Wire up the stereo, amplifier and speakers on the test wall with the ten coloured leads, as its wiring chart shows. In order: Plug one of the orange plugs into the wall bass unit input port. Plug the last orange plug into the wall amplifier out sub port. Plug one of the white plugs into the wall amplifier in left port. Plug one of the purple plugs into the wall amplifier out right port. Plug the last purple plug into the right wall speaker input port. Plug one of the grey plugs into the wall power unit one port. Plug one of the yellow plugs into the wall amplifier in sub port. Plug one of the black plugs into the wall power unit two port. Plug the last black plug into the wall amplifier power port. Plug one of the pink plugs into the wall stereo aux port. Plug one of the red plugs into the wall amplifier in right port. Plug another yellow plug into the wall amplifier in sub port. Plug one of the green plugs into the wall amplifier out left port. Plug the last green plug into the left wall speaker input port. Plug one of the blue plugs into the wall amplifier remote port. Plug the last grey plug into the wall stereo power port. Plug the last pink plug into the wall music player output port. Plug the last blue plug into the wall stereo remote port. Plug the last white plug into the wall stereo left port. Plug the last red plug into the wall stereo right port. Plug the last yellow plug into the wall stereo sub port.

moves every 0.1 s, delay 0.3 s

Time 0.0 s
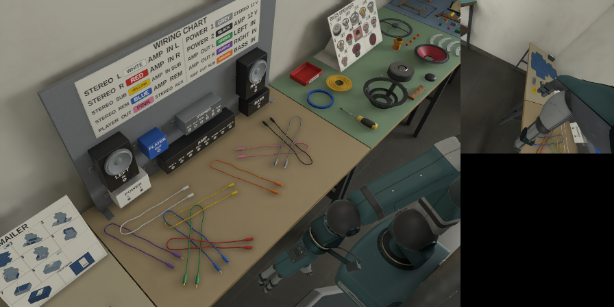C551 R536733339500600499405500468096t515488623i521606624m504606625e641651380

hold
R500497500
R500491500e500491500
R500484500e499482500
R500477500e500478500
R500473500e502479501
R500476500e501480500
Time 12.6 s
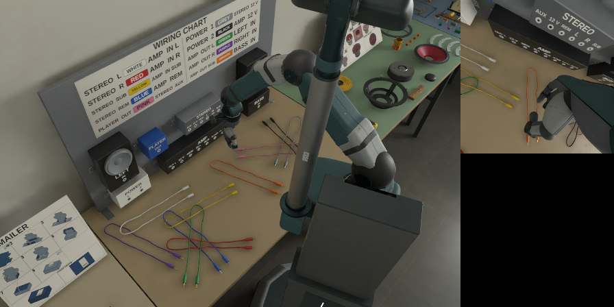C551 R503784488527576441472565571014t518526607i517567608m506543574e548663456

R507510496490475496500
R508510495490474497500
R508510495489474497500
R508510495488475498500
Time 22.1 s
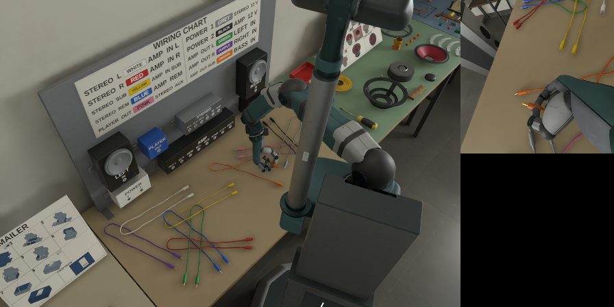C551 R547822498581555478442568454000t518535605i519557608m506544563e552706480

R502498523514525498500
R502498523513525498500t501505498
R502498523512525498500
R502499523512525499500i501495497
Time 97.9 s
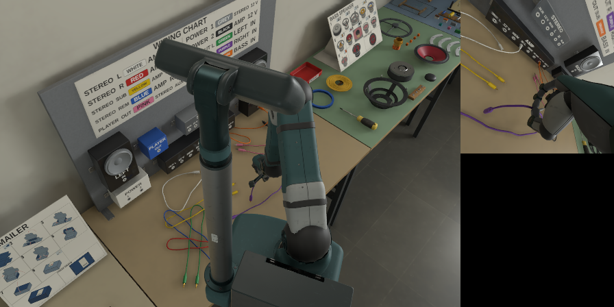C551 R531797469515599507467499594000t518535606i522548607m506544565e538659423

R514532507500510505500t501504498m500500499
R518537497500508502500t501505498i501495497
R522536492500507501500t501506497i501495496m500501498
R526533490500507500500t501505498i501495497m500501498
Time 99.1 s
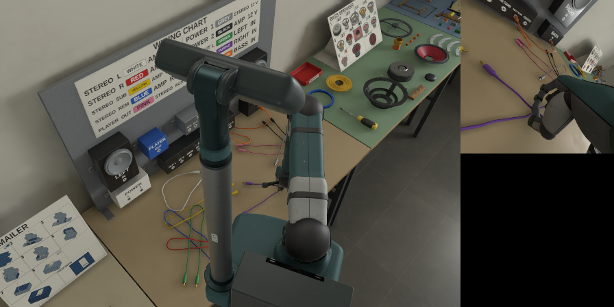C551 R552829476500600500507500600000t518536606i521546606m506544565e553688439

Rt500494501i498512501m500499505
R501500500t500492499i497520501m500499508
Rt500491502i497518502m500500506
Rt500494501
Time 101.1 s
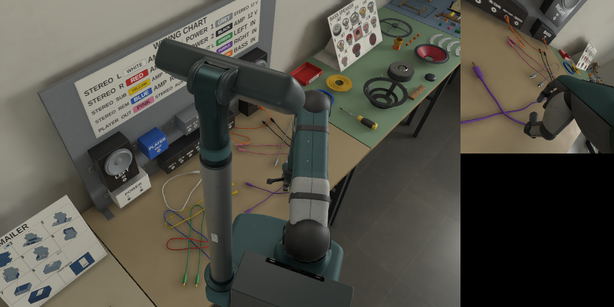C551 R556821475500600500511500599015t518526606i518568608m506543574e555681436

R483503500506510511500t500501500i500498500m500500499
R481503499507511513500t500501500m500500501
R479503499508512514500t500501499i500498499m501500500
R478503499508512515500t500499500i500499500m500500501
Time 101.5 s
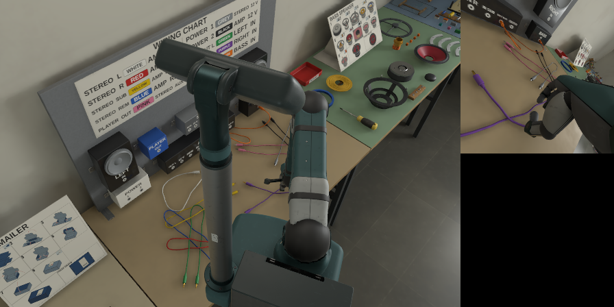C551 R552822475492600505519497598012t518528606i518566607m506543574e554682437

R479504499507511515500t500500501
R481503500506509514500t500500501i500501501
R483503500506508513500
R485503500505507512500
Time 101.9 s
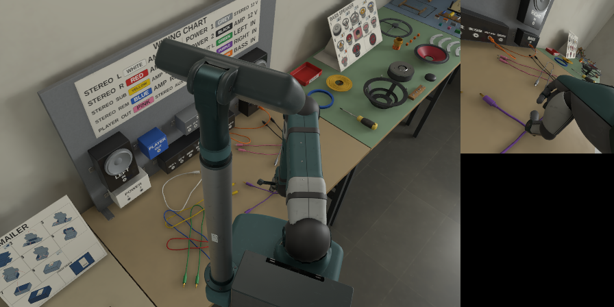C551 R542823475474595519537492592010t518529606i518564607m507543574e549688439

R487503499504506510500
R490502499503504508500
R492501500502503507500
R494501500502503505500
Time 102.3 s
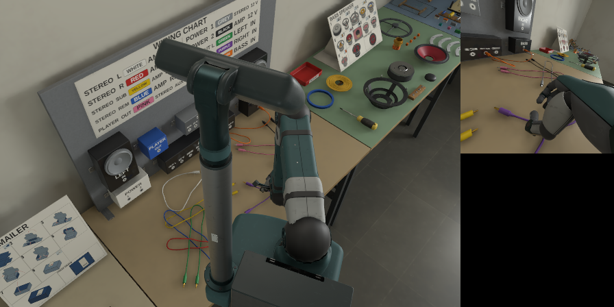C551 R534824476459586531550493586010t518529607i518565608m506543575e544694440

R496501500501502503500
R498500500501501502500
R499500500
hold
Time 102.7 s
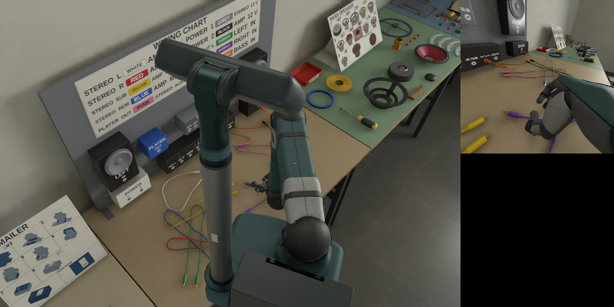C551 R531824476452580536556496583010t518529607i518565608m506543575e542698441

hold
R492504504500499501500
R484509508500499503500
R480512510499498504500
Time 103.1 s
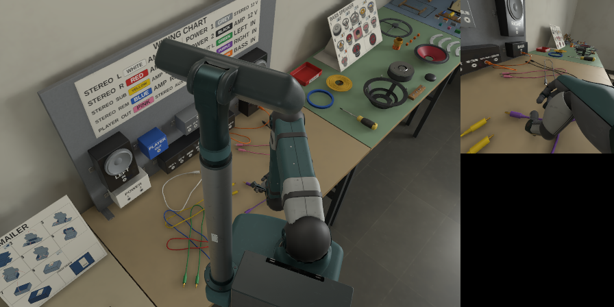C551 R530824476451579537556496582010t518529607i518565608m506543575e541698441

R481512510500498503500
R486513507500499503500
R492514505
R496513502
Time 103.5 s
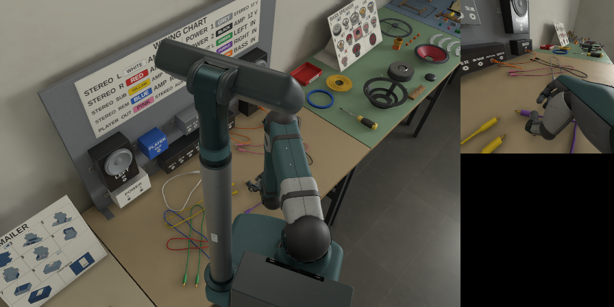C551 R523828479447577536555499584010t518529607i518565608m506543575e537702441

R499510500
hold
hold
R500501500
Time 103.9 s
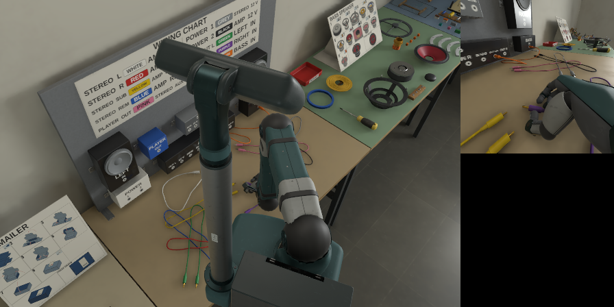C551 R519834481445575535554500584010t518529607i518565608m506543575e534708442

R500501500500500500500t500505500i500495500
hold
Ri501495500
Ri501495500
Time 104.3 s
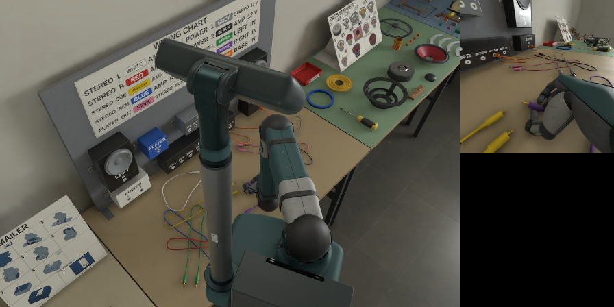C551 R520834481445575536554500584010t518529607i518565608m506543574e535709442

Ri501495500
Rt499496500i500495500
Rt500500499i500498499
Rt501505497i501495497m500500498
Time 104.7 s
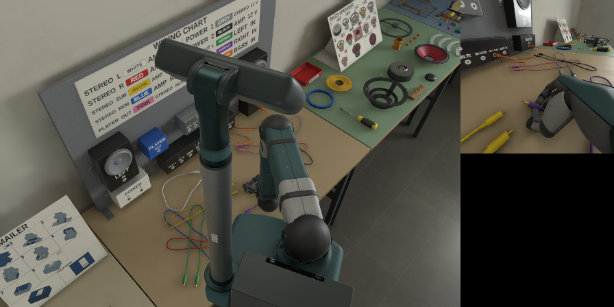C551 R520834481445576536554500584002t518534607i519559608m506543574e535709442

Rt501511495i502492495m500500497
Rt501511494i502491494m500500497
R500499500t500508497i501493496m500500497
R500496500m500500497
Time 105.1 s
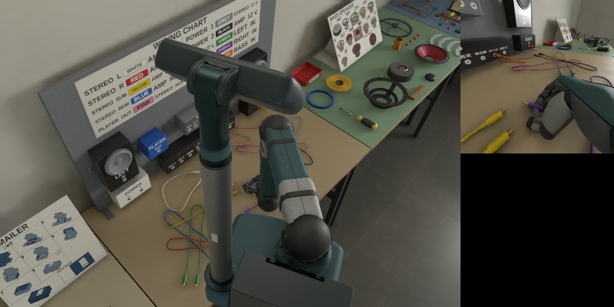C551 R520835481445576535554500584001t518534606i519556608m506543573e535709442

R500493500t500504499i499496498m500500497
R500491500m500500497
R500488500m500500497
R500485500i501495498m500500497
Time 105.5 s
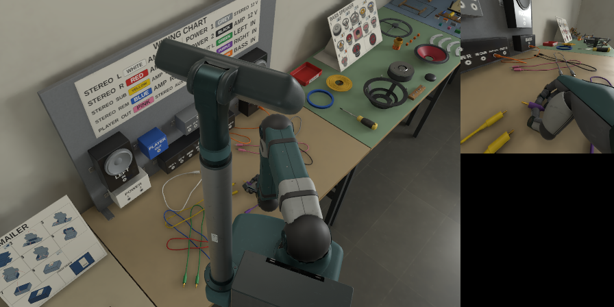C551 R520834481445575536554500584000t518535606i519556607m506543569e534708442

R500484500
R500484500m500501497
R500486500
R500489500
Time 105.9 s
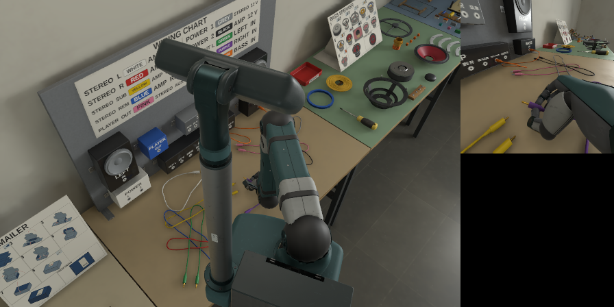C551 R520828481445575536554500584000t518534606i519556608m506543566e535703441

R499493500
hold
R500500500
hold
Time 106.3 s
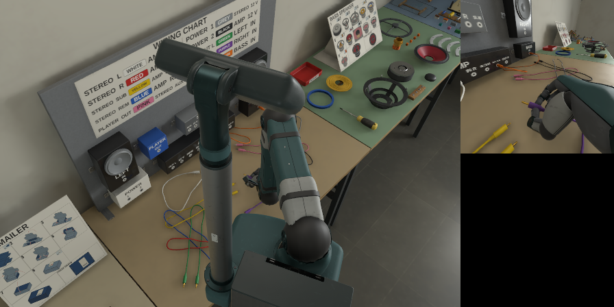C551 R520822481445576536554500584001t518534606i519556608m506544563e535697440

hold
R500489495504501503500
R501478491508503506500
R501469489511504508500t501505498i501494497
R501463488513504510500t501506497i501493496m500501500
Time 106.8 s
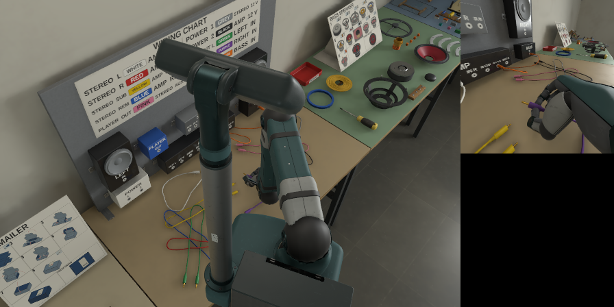C551 R520822481445575536554500584001t518534606i519556608m506544563e535697440

R499456489515505513500t501507497i501492496
R498449492515505515500t501509496i502491495
R496443499507504514500t501510495
R495441506496503512500t501511495i502490494
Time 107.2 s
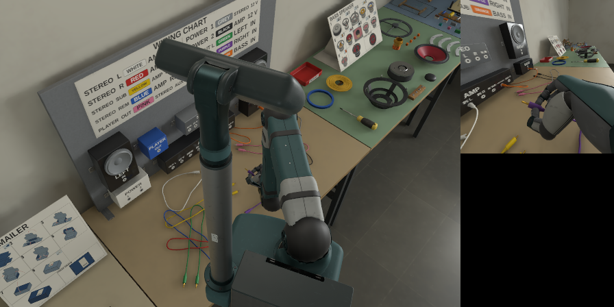C551 R520807476439560551560493580001t518534606i519556608m506545563e535693439

R495444509485503508500
R495448508476503505500
R497451501473503503500
R499453493472504501500
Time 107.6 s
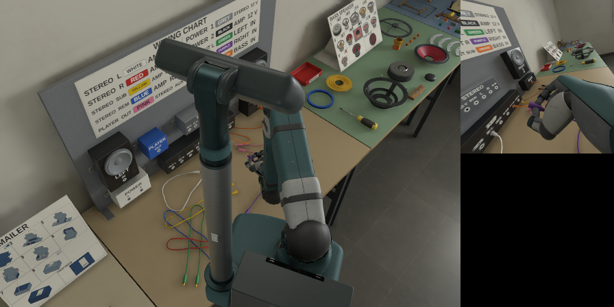C551 R518782477432546557566503575001t518535606i519556608m506545563e535676433

R501454485472504500500
R503454478472505500500
R506454471472505499500
R507453467473505498500
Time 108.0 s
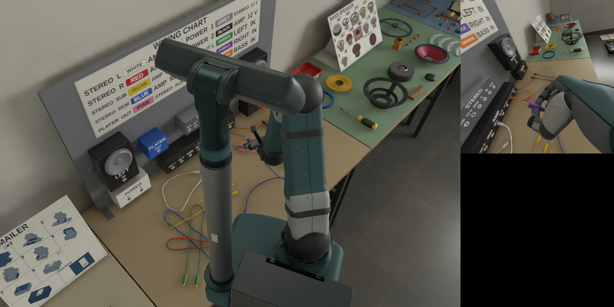C551 R517761476433563539569534564000t518535606i519556608m506545563e539642405

R506449469477505498500
R505446474482505499500
R503443483489503499500
R500441494495501500500
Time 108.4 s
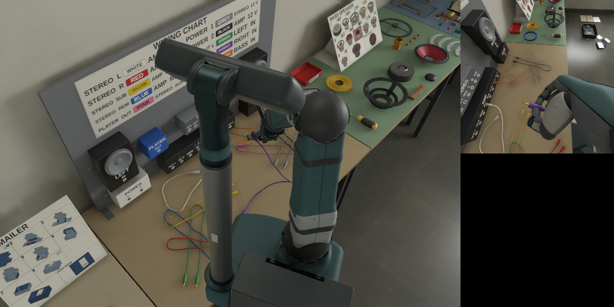C551 R520741462436575518574554540000t518535606i519556608m506545563e544629376

R497442507500501500500
R493444519503500501500
R490449530509500502500
R489456536515500503500
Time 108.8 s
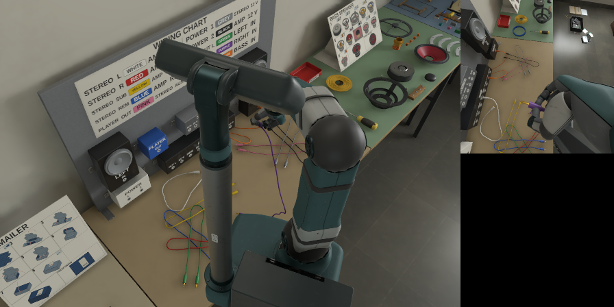C551 R521716456437577512576558529000t518535606i519556608m506545563e547627358

R489466536521499504500
R490475534526499505500
R491481532528500506500
R492484529528500506500
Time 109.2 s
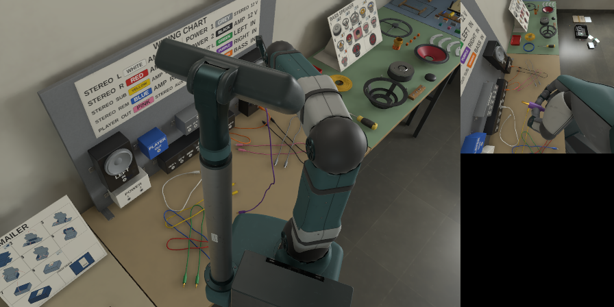C551 R518694469434571524574555538000t518535606i519556608m506545563e547627356

R494485525529500506500
R496485520529500506500
R498485513529500506500
R500486507528500506500
